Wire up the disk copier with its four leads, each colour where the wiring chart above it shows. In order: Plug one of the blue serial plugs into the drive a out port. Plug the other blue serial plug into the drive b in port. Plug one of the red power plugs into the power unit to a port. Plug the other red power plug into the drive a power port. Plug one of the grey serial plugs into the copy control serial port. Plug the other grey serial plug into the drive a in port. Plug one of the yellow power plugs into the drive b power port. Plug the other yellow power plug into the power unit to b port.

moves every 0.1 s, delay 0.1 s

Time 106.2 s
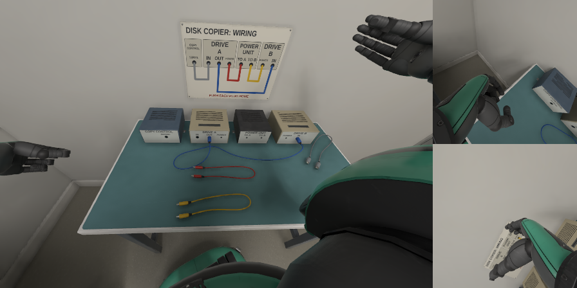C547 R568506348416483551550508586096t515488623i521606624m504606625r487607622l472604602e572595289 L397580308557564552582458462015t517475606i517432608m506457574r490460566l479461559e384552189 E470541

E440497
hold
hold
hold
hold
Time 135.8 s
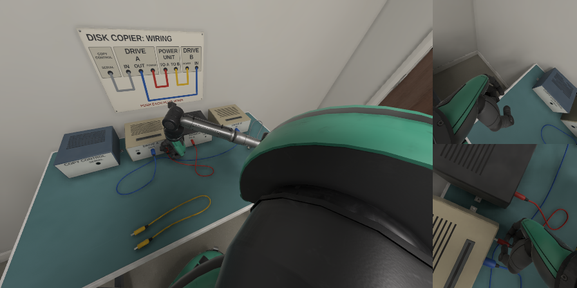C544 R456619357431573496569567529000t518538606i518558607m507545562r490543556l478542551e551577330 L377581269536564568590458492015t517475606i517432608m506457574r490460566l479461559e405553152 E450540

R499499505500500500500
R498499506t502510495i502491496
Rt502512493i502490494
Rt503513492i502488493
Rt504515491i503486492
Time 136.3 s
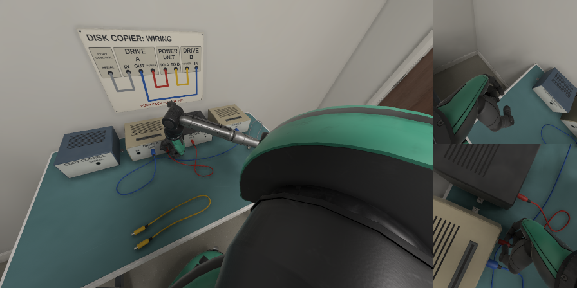C544 R455619358431572496569567529000t517538606i519559607m507545562r490543556l478542551e550577330 L377581269536564568590458492015t517475606i517432608m506457574r490460566l479461559e404553152 E450540

Rt504516490i503485491
Rt504517490i503484491
hold
Ri503484490
hold
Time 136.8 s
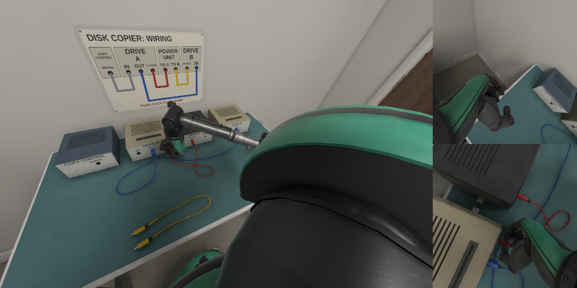C544 R455619358431572496569567529000t517539606i520559607m507545562r490543556l478542551e551577330 L377581269536564568590458492015t517475606i517432608m506457574r490460566l479461559e404553152 E450540

Rt504517488i503483489
R498499504498502499500t505518488i504482489
R497498505497504499500
R497498507497504499500
R497498509498503499500
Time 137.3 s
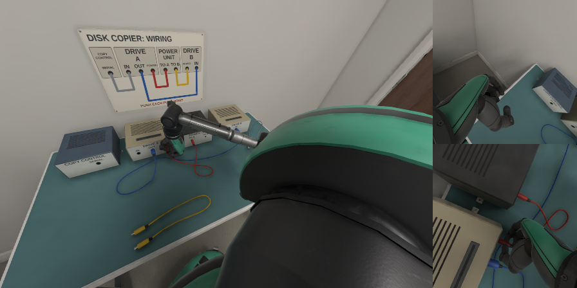C544 R455618359432573496570567525000t517539605i518559607m507545562r490543556l478542551e549578330 L377581269536564568590458492015t517475606i517432608m506457574r490460566l479461559e404553152 E450540

R497498510
R496499511
R496499511t504518488i504482488
hold
hold
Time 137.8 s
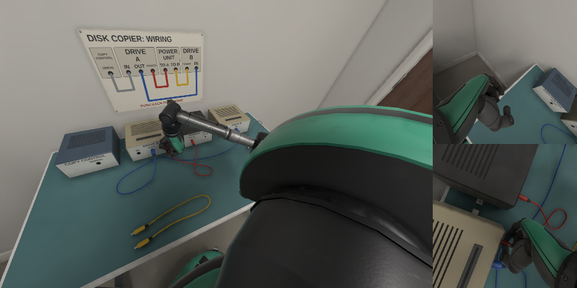C544 R454618361433574497571566522000t516539605i518559607m507545562r490543556l478542551e547578331 L377581269536564568590458492015t517475606i517432608m506457574r490460566l479461559e404553153 E450540

hold
hold
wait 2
R499499501
R501500497e505497501
R501500497
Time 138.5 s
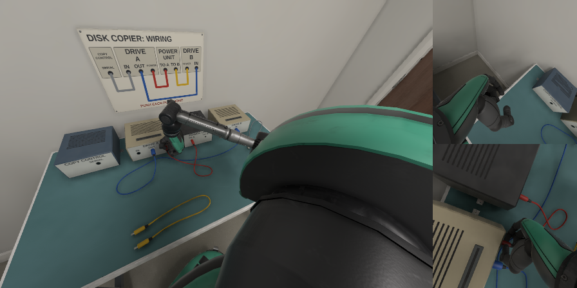C544 R454618360432574497571566522000t516539605i518559607m507545562r490543556l478542551e547578331 L377581269536564568590458492015t517475606i517432608m506457574r490460566l479461559e404553152 E450540

R501500498t503517489i503483490
Rt503515491i503485491
Rt502511494i502489494m500500499r499501499l500500499
Rt502510494
Rt502512493i502488493l501500500
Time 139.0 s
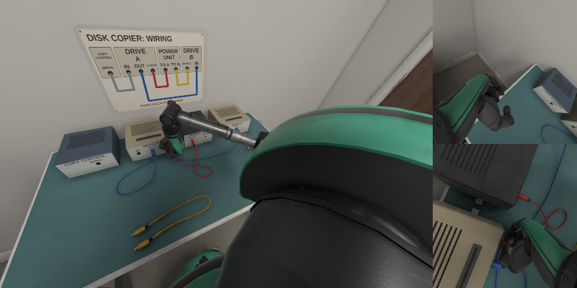C544 R455618359432573497571567522000t517538606i520559607m507545562r490543555l478542550e548577330 L377581269536564568590458492015t517475606i517432608m506457574r490460566l479461559e405553152 E450540

Rt501508495i500492495l501500500
Rm500500501
Rt501510494i498489494r500500501
Rt502513492i502488493l500500501
Rt502511494i502490495
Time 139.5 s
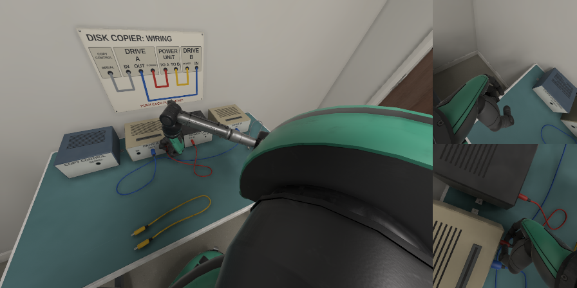C544 R455618359432573497571567522000t517538606i518559607m507545562r489544555l478542550e548577330 L377581269536564568590458492015t517475606i517432608m506457574r490460566l479461559e405553152 E450540

Rt501504498i501496498r500500499l501500500
Rt500499500i499500500l500500499
Rt499498500i499501500
Rt500498500i499502500
Rt500498500i499502499
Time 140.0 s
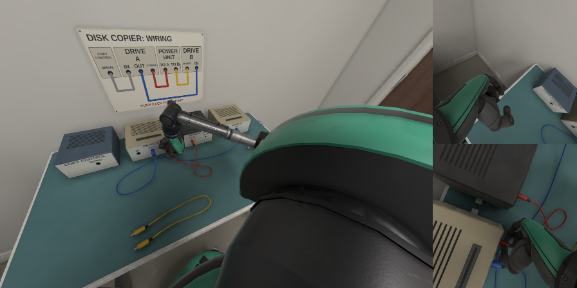C544 R455618359432573497571567522001t517536606i518560608m507545562r490543555l477542550e548577330 L377581269536564568590458492015t517475606i517432608m506457574r490460566l479461559e405553152 E450540

Rt500496501i499503499
Rt500497500
Rt500497500m500499503r500498502l501498502
Ri500500501m500498507r500498506l502497504
R501499500t500498500i500500501m500498507r500499505l501499504
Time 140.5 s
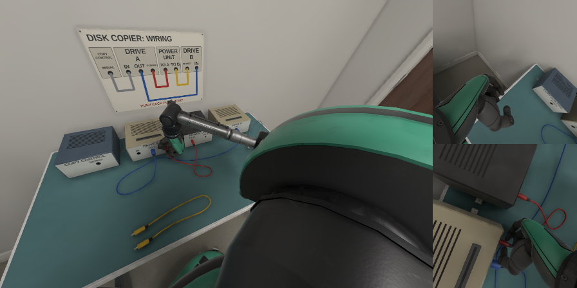C544 R455618359432574497571567522007t517532606i518563607m507545563r490543555l477542550e548577331 L377581269536564568590458492015t517475606i517432608m506457574r490460566l479461559e405553152 E450540

R508492498m500499507r500499507l501499506
R517483497m499500505
R528474496500498500500r500499505l500499504
R538468497501496499500r500500502l500500502
R544464498502493498500m500501501r500500502
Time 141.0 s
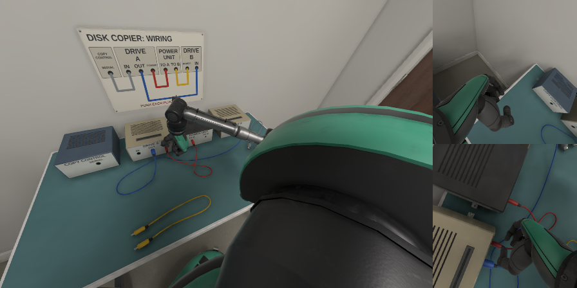C544 R462612358432573497571566523007t517531606i518563608m506543573r490540564l479539558e556573331 L377581269536564568590458492015t517475606i517432608m506457574r490460566l479461559e405553152 E450540

R546463500502490497500
R538469501502489497500e539449501
R527476501503490498500e529454499
R521480500503491498500e518489492
R523482500504492498500e513511486
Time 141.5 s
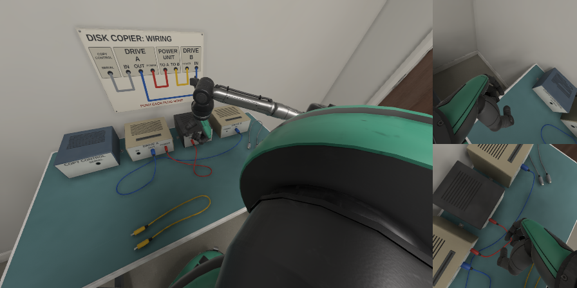C544 R482595357436577490569562538008t517531606i518564608m506544574r490540566l478539559e576550332 L377581269536564568590458492015t517475606i517432608m506457574r490460566l479461559e404553152 E450540

R531481503507490498500e517526477
R539479504510487498500
R545483506513485499500
R548489507516484500500
R548497508517483502500
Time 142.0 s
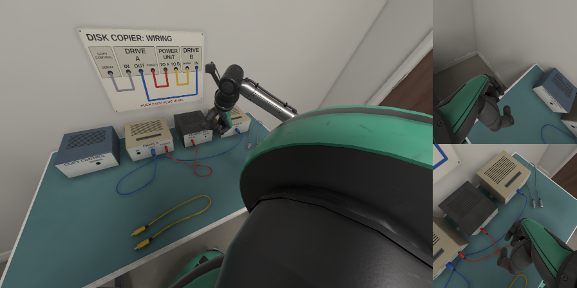C544 R499584358441580488559553562008t517531606i518564608m506544574r490540566l478539559e586565317 L377581269536564568590458492015t517475606i517432608m506457574r490460566l479461559e405553152 E450540

R548503509517483504500
R547509511515482505500
R545514512514480505500
R543517512512478505500
R541519512510476503500
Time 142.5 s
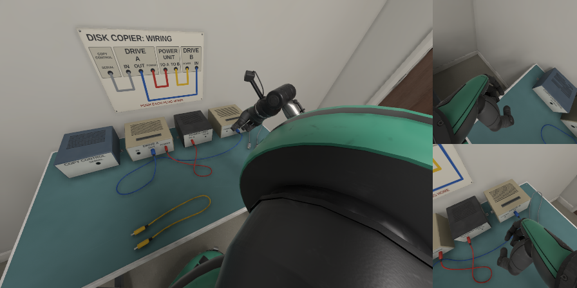C544 R524586364438578490528534590008t517531606i518564608m506544574r490540566l478539559e592581285 L377581269536564568590458492015t517475606i517432608m506457574r490460566l479461559e404553152 E450540

R538520513509475501500
R535520513508474500500
R531520512507473498500
R529520511507472496500
R527519511508471494500
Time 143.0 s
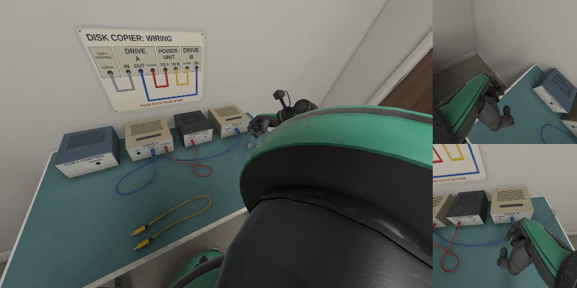C544 R544597370445579473481520596008t517531606i518564608m506544574r490540566l478539559e592581281 L377581269536564568590458492015t517475606i517432608m506457574r490460566l479461559e404553152 E450540

R525518510509471493500
R522518509509471492500
R521518509510471493500
R520517508511470494500
R519517507512470496500
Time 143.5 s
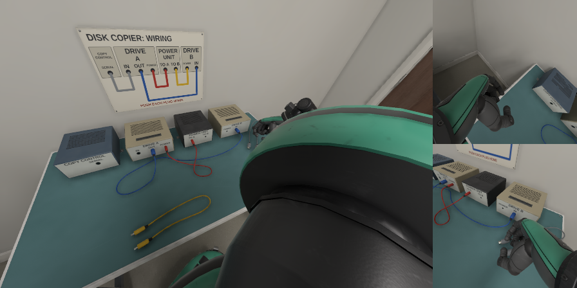C544 R559607376473589463435511575008t517531606i518564608m506544574r490540566l478539559e593576294 L377581269536564568590458492015t517475606i517432608m506457574r490460566l479461559e405553152 E450540

R517516507511471499500
R514515506509472501500
R509514505507477502500
R504513504504484503500
R501508502502491502500e497495511
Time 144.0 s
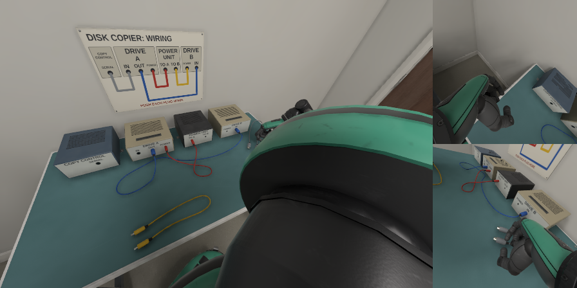C544 R568616380491595471406502534008t517531606i518564608m506544574r490540566l478539559e591571305 L377581269536564568590458492015t517475606i517432608m506457574r490460566l479461559e405553152 E450540

Re501496504
hold
R500499500500500500500
hold
hold
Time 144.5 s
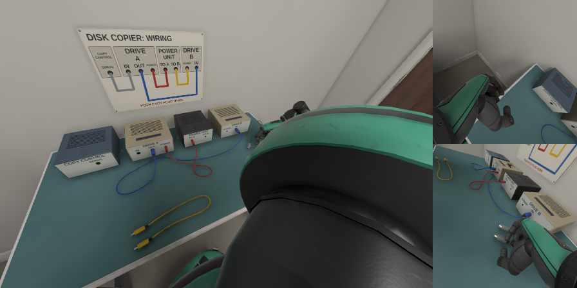C544 R568618380492596472404500527008t517531606i518564608m506544574r490540566l478539559e590570308 L377581269536564568590458492015t517475606i517432608m506457574r490460566l479461559e405553152 E450540

R500500500
hold
Rt501499500i500501500
R496505500t500495501i499504500
R491512501499501499500i499504500
R490517501499502499500
R492519501t500499500
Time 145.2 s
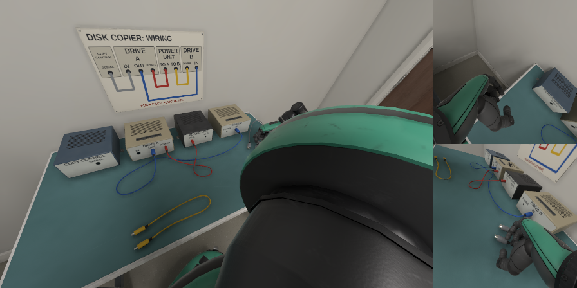C544 R566621381493596472404501527013t517527607i517567608m506544574r490540566l478539559e589571309 L377581269536564568590458492015t517475606i517432608m506457574r490460566l479461559e404553152 E450540

R495516501
R499515499
R501514499i499505505
R503513499499501499500i498506507
R504512498i498507508
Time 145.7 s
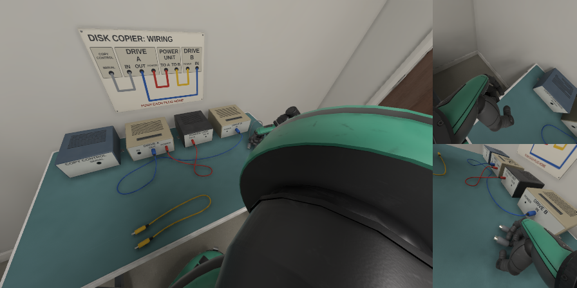C544 R563626382492596473404499528013t517526607i519565602m506544574r490540566l478539559e588572310 L377581269536564568590458492015t517475606i517432608m506457574r490460566l479461559e405553153 E450540

Ri498507509
Ri497508510
Ri497509510
Ri499503504
Ri499501502
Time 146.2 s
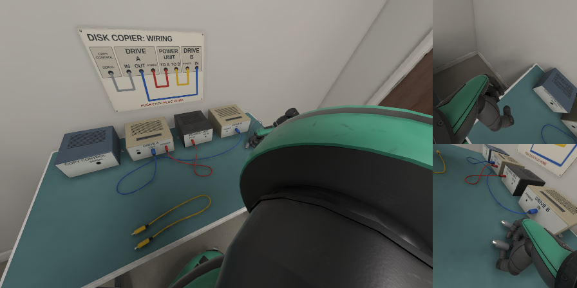C544 R563627381491596472404500529016t517526607i517570609m506544574r490540566l478539559e588573309 L377581269536564568590458492015t517475606i517432608m506457574r490460566l479461559e405553152 E450540

Ri499501501
Ri499500501
Ri499500501
Rt500501500i500498501
R503502500t500504500i501494500
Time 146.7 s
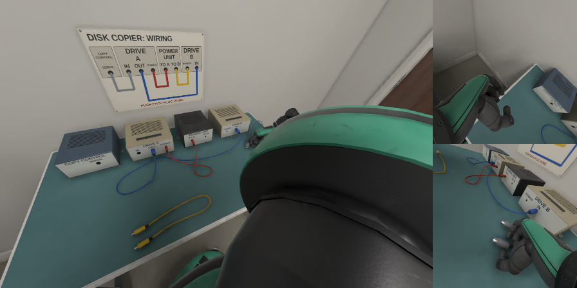C544 R563627381491596472404500529016t517526607i517569608m506544574r490540566l478539559e588573309 L377581269536564568590458492015t517475606i517432608m506457574r490460566l479461559e405553152 E450540

R503499500
R502498500i501494500
Rt500502500i501494500
Ri500494499
Rt500502499i500494499
